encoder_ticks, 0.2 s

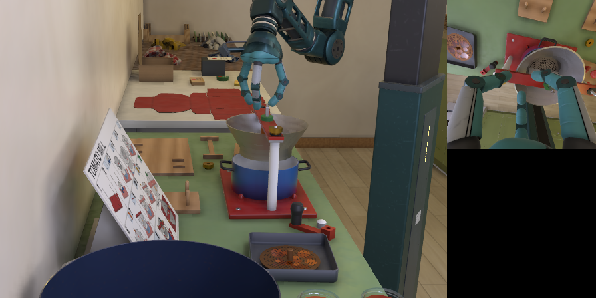R joints -77 10 118 19 -91 157, 129 383 1027, 0 0 -100, 29 -96 0, 42, tips 0 -30 153, 26 15 153, -25 15 153. Torso joints 820. Base. Camera -557 1666 1356, 50 -82 -30, -85 -53 2
1166,2162,3390,2259,1008,3837,42,0,-30,153,26,15,153,-25,15,153,820,0,0,2048

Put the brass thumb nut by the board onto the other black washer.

1272,2146,3402,2316,980,3762,42,0,-30,152,26,15,153,-25,15,153,820,0,0,2048
